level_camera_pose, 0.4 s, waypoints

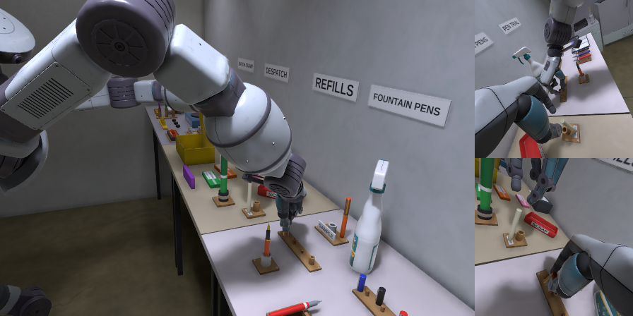R 165 501 782, 3 100 7, 49 -8 87, 0, tips 21 42 152, 24 71 154, 9 54 83. L 55 389 919, 1 100 0, -74 0 68, 14, tips 21 -34 153, 23 -82 155, 9 -54 93. Camera 559, 1 36 93, 100 -3 0
R541625445503600507549492587000t500500500i500500500m500500500 L514597480501600500426500568014t500500500i500500500m500500500

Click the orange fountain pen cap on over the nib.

R540614443503600506548493587000t501507498i501494498m500501496
